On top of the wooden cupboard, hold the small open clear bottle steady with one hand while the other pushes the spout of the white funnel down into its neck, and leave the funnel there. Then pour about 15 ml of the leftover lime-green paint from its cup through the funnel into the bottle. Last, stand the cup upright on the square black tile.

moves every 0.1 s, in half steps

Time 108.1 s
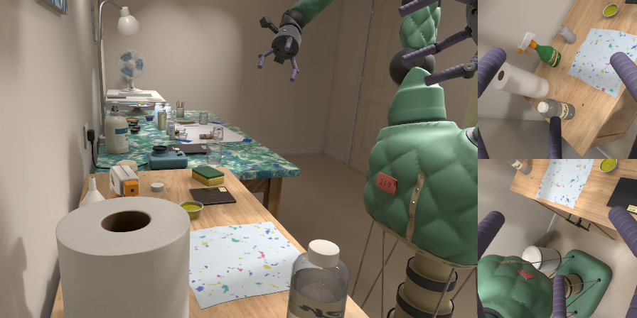C516 R528503498478556420407512534102e608414532 L560494378413544521531519593102e675414398

R502498500500500500496 L502498500
R494502496502500502500
R480510491506500506491
R455528479511498517500
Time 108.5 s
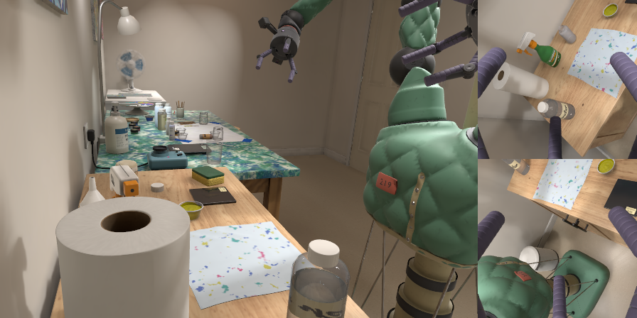C516 R526504497477557421407509534100e607414533 L560494378413544520531519593102e675414398

R426546468517498525486
R402564456524496533500
R387572450528496540495
R379578447530496542500
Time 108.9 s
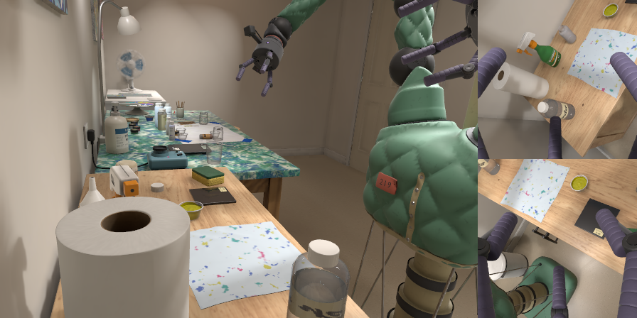C516 R509515490467562429406486531083e596418534 L560494378413544520531519593102e675414398

R377578445530498544495
R377580445530498544500
R377578445532498544494
R377578447532498544500
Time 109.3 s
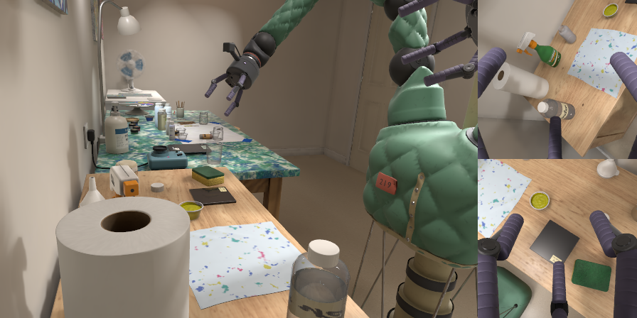C516 R487529480453564439412458524072e579428531 L560494378413544520531519593102e675414398

R377578447532498544495
R379578447530496544500
R381576447530496544500
R381574447530498544494e444626435
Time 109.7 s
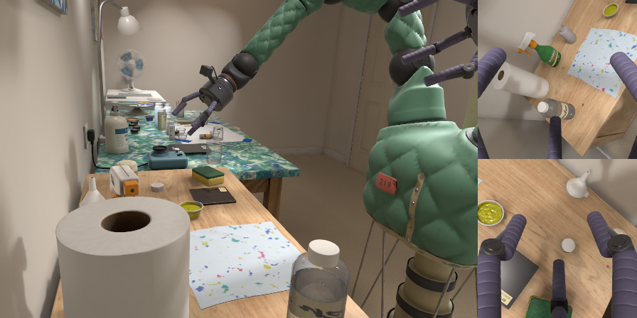C516 R465543471439560448425435512065e565445522 L560494378413544520531519593102e675414398

R379574447530498544500e444632433
R381574447530498542495e444636431
R385570449530498542500e446638431
R390566454528498540495
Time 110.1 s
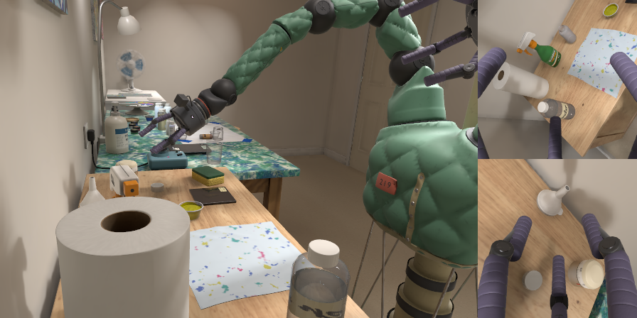C516 R446555463428553455441420499056e555466511 L560494378413544520531519593102e675414398

R396562456526498538500 L504496500
R404556461524498535500
R424546468518498529500
R447532477515500523500
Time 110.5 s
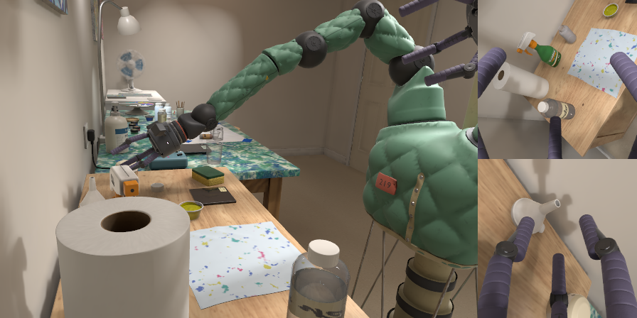C516 R428567455419544461459410485051e549490500 L560494378413544520531519593102e675414399

R471516486
hold
R496496500
hold
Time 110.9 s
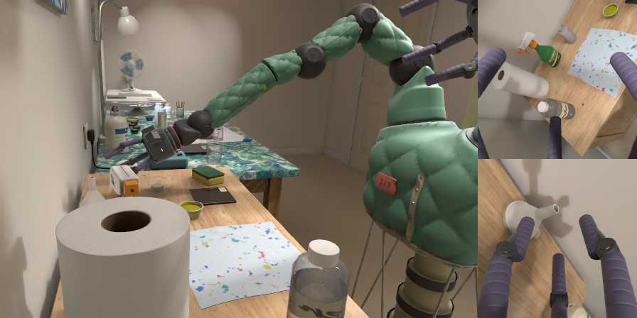C516 R426568453417541463463409483051e549498497 L560494378413544520531519593102e675414399

hold
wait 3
R504494502
R504492502
hold
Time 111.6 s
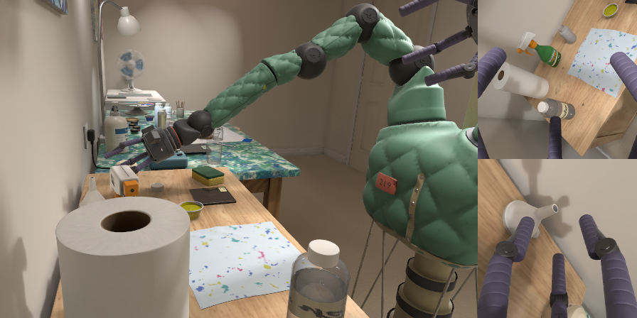C516 R425568454417541463463409483051e549498497 L560494378413544521531519593102e675414399

hold
hold
R494502494500500500495
R485508487500500500490
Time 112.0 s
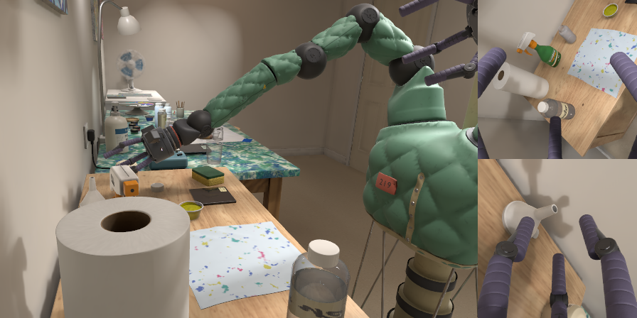C516 R425568453417541463463409483051e548498497 L560494378413544521531519593102e675414399

R469518476
R458524470500498502489
R452526469
R452524471
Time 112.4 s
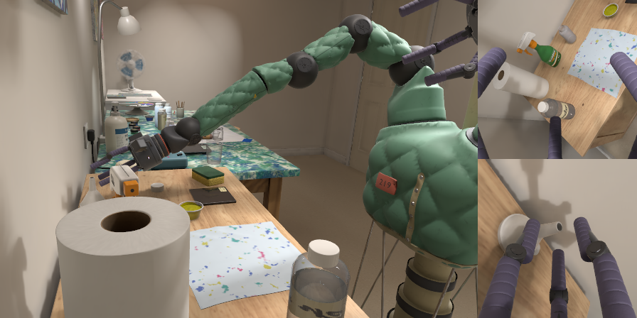C516 R417573448417541462463409483040e543504493 L560494378413544520531519593102e675414399

R459518480
R469512484
hold
hold
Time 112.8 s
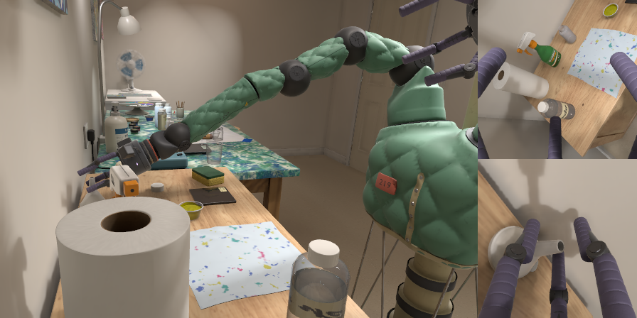C516 R412575445417540462463409483040e537510490 L560494378413544520531519593102e675414399

R500496500
R502496500500502500473
hold
hold
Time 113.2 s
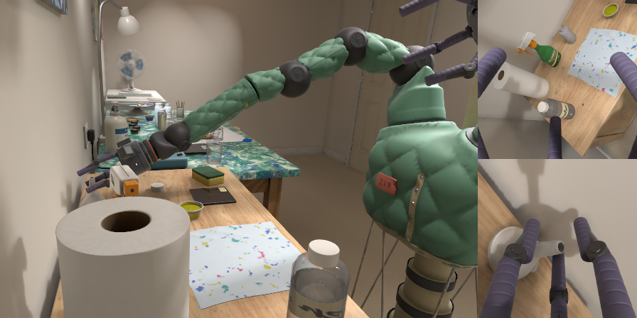C516 R412576445417541462463409483040e538510489 L560494378413544520531519593102e675414399

hold
hold
hold
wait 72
R504484502494500498500 L496498500502500500500
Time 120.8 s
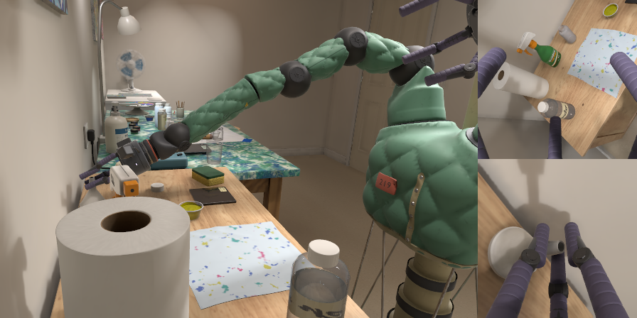C516 R412575445417541463463409483019e538510489 L560494378413544521531519593102e675414399

R506466502488500493500 L490498499504500498500
R508434502477502487500 L476500499508498496500
R516412501467502478500 L464500498510498495500
R529402490456506467500 L448504495516496493500
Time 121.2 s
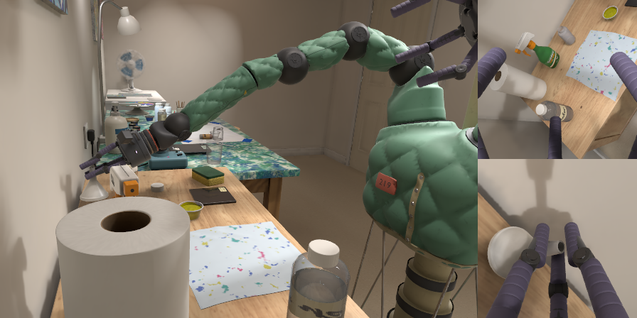C516 R412567445419541459457410494019e535499493 L556494378413545522531515594102e672414395

R545408477448508457500 L434504494519496491500
R562430459443512449500 L424508494523494491500
R573452448441514443500 L418510493523494489500
R581466442441514439500 L418512491525494489500
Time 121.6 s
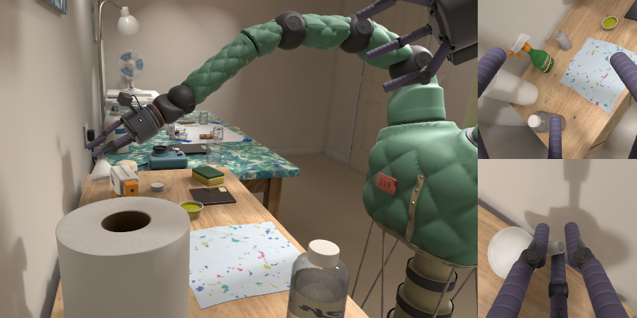C516 R421554440428548450435428524019e533477497 L544496377415547525529501596102e661414386

R584470439441514437500 L418514491525494489500
R586472439443514437500 L418516491525494489500
R588474435444516435500 L416520493523492489500
R590476433446518431500 L416524491523492487500
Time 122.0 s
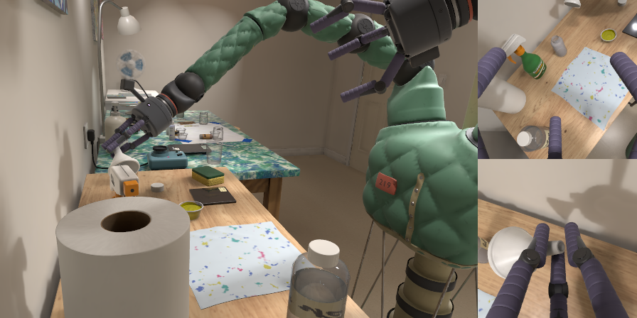C516 R434550429441552438419468550019e534466497 L529499375418549529525485596102e646417378

R590476433448520429500 L418528493523492487500
R590478435452522425500 L420532492523492487500
R590480435456522423500 L420536494523494489500
R590486435460522422500 L422538494521494489500
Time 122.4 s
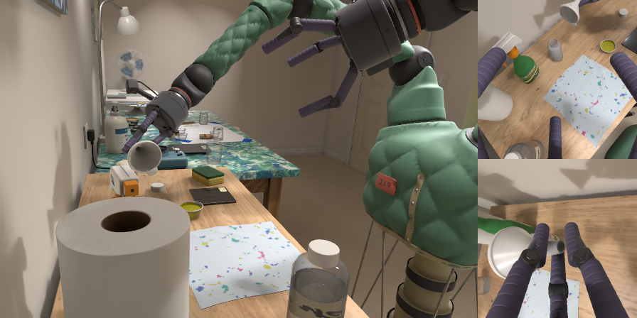C516 R449546418456555429424520562019e537459496 L514505374421551533519470593102e631421372

R590488433464522420500 L424542494521492487500
R590490435471522418500 L424544492519492487500
R588490437475522418500 L426546494519492487500
R586492439477522419500 L428546494519492489500
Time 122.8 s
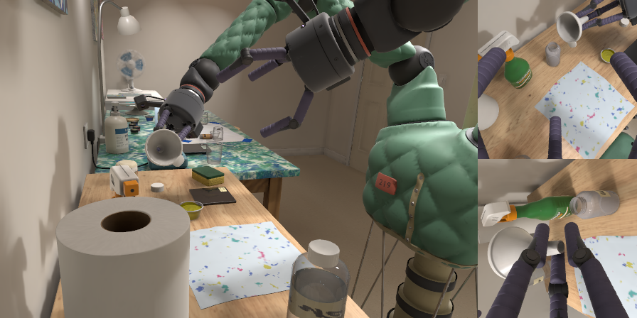C516 R462545408471557423448558563019e539456492 L502512372423553536513459590102e616429367

R581490440476522421500 L434544494517492489500
R573492448480518431500 L444538495515494491500
R562492457483514441500 L454530497512496493500
R546494471488510457500 L466520498508496494500
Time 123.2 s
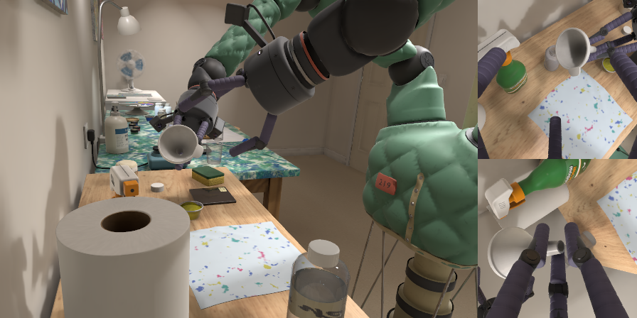C516 R477544397488556418491581557019e540455488 L490521371426555539507448585102e605437365

R531494482492508471500 L478514499
R519494491495504484500 L490506499502498498500
R510496497
hold
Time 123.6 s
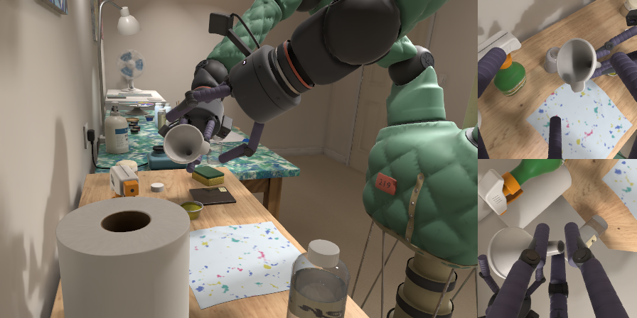C516 R480543394493555416504584554019e540455487 L487523371426555539505446584102e602439365

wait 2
L502496502
hold
L502494504
L504492504
hold
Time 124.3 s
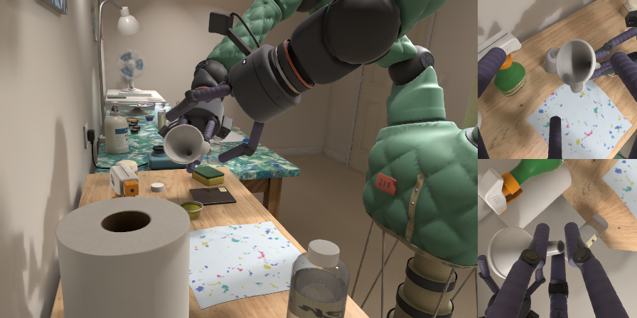C516 R480543394493554416504584554019e540455487 L487523371426555539504446584102e602439365

hold
hold
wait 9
L496502506
L485510511
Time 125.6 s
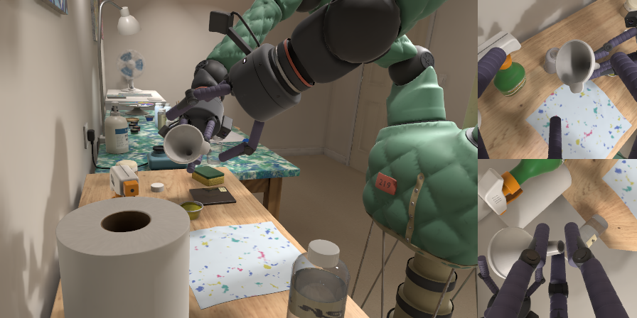C516 R481543394493554416504584554019e540455487 L486523371426555539504446584102e602439365

L473520521500502502500
L460528526
L456532530498502502500
L456530528
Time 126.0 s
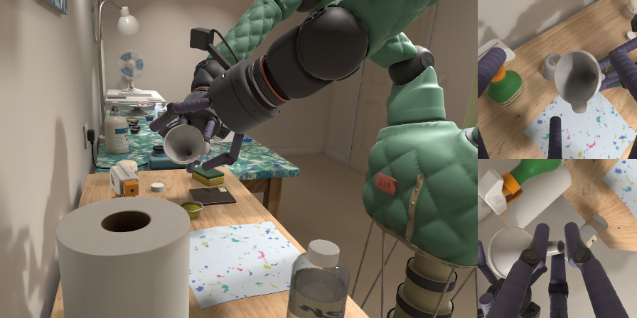C516 R480543394493555416504584554019e540455487 L480527375427555540506446584102e596444366

L465524522
L475518517500500500500
L487508511
hold
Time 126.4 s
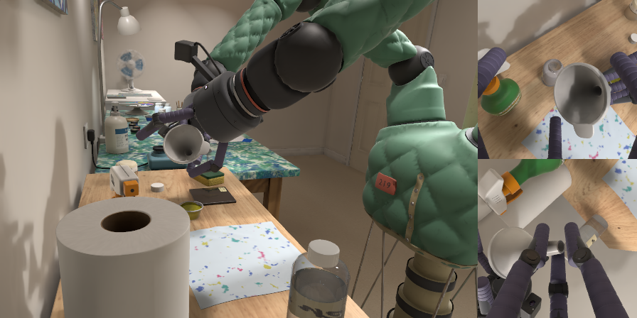C516 R480543394493554416504584554019e540455487 L475532378427555540506447584102e591448367

hold
L502498502500500500462
hold
hold
hold
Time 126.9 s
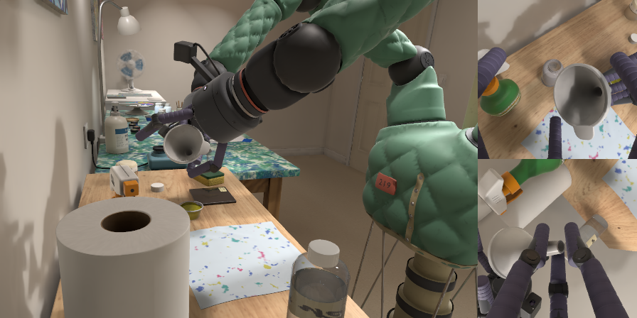C516 R480543394493554416504584554019e540455487 L475532378427555540506447584100e591448367

hold
hold
hold
R502496500500500500504
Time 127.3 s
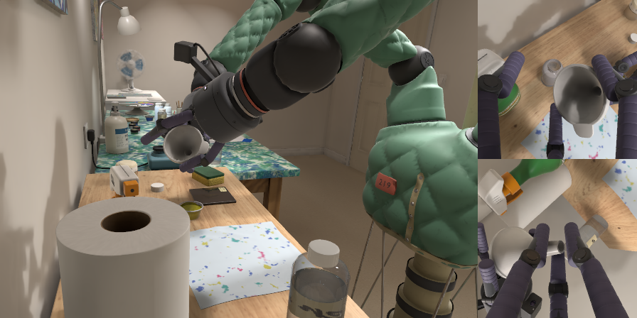C516 R480543394493555416505584554019e540455487 L475532378427555540506447584072e591448367

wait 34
R504496502500500500525
hold
hold
hold
hold
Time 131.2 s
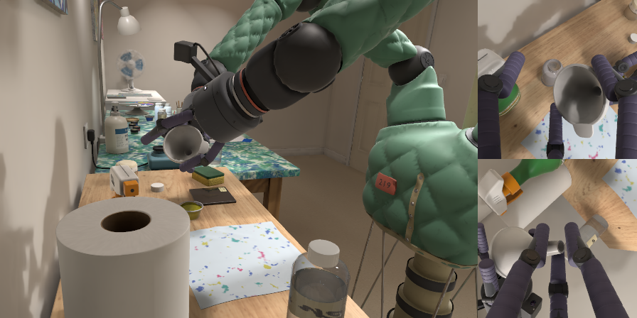C516 R480543394493555417505584554023e540455487 L475532378427555540506447584072e591448367

hold
L502496502500500500490
hold
R502494506
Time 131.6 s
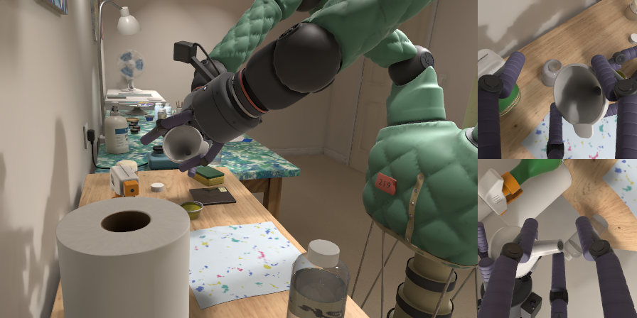C516 R480543394493555417505584554044e540455487 L475532378427555540506447584072e591448367

R503486518
R506480538
R510474567500504500503
R513494583504510500512 L504496502498502502500
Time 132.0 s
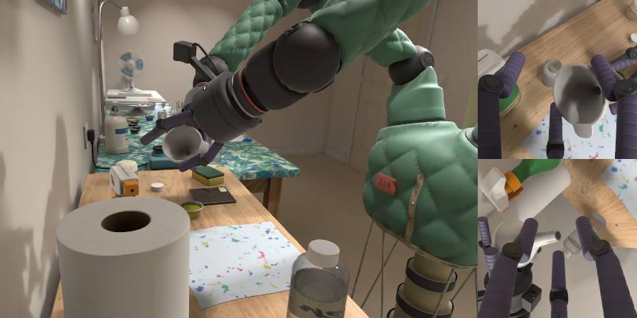C516 R481541399493555417505584554044e541452491 L475532378427555540506447584071e591448367

R515542583508520500500 L502498504494504504500
R501586560512526499521 L500498506488508507500
R466610530512530497500 L495502510477514511500
R432606504512528497505 L491504514469520514500
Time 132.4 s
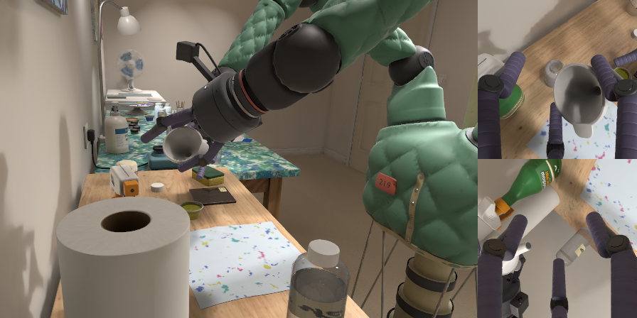C516 R480552410482559421513581558065e540453496 L474532379427555540511453587071e591449368

R413590485510524497500 L491506520459528520500
R417568479508520498500 L491506524453532521500
R435544480506514500500 L491504524449534523500
R461522488 L489504525447534525500
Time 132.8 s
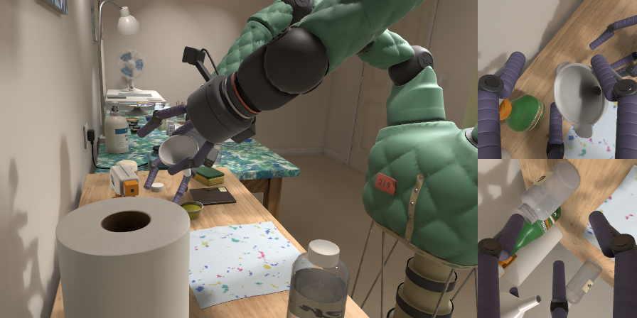C516 R466566408474564427522577560070e535467489 L472534382427557538532479592071e589449370

R480506493 L489504525447536525500
R494500498500502500500 L489506525447536525500
R500498500500502500500 L489506523447534525500
L489506521451532523500
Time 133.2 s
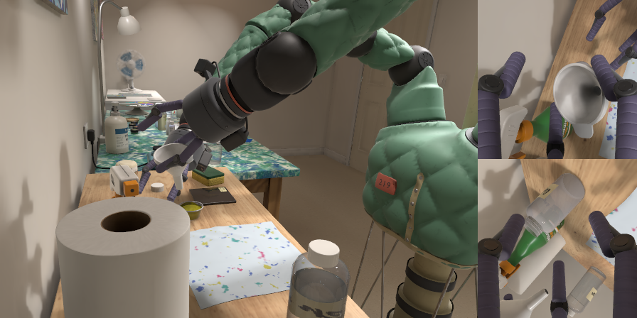C516 R464567407473564428523577560070e534469488 L470535386426557536550510586071e587451373

R502496500 L491504520457528522500
L493504516465524516500
L497502512475518513500
L500498508484510507500
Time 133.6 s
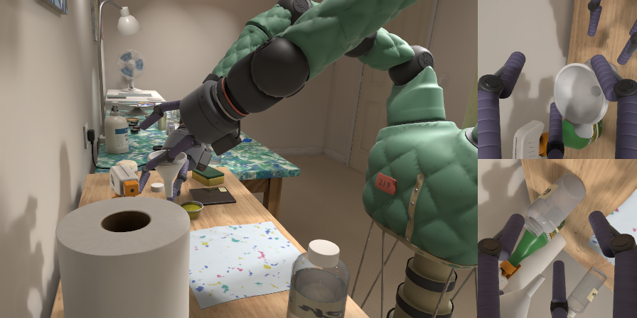C516 R464567407473564428523577560070e534469488 L468536389425557533560537571071e587453375

hold
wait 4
R504498500 L504498500
hold
L504498500
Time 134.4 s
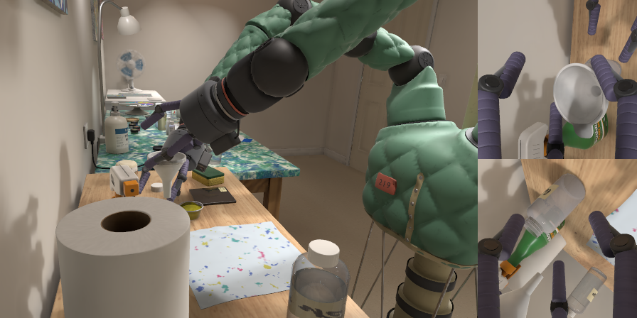C516 R464567407472564428523577560070e534469488 L468536389425557533561542567071e587452376

hold
hold
R500504494
R497510486
R492524471502500500500
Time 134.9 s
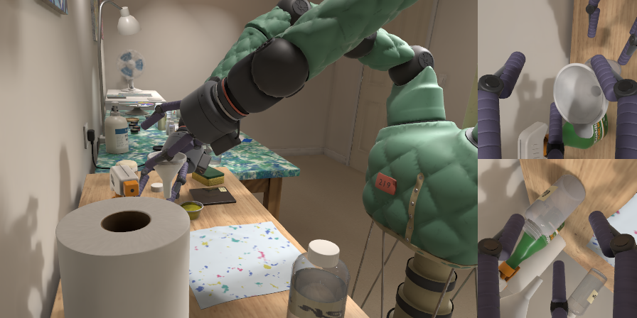C516 R463569405473564428523577560070e534470487 L468536389425557533561542567071e587453376

R486534461 L502498500
R485540455
R485538455
R488528463
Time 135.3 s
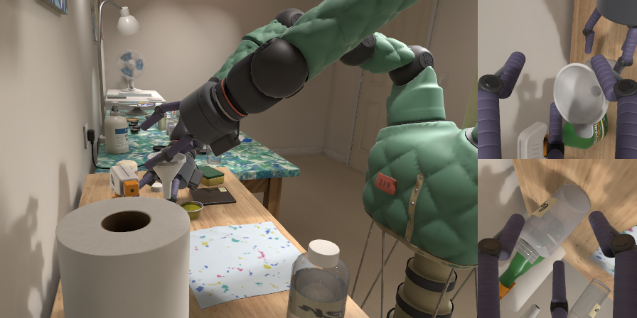C516 R460576397473565429523576561070e533479480 L468537389425557533561542567071e587453376

R493520474
R497510486
hold
hold
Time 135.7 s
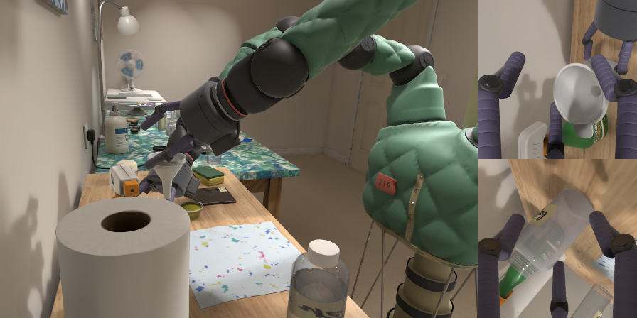C516 R459579395473565429523576560070e532484477 L468537389425557533561542567071e587453376

R502496502500500500482
hold
hold
hold
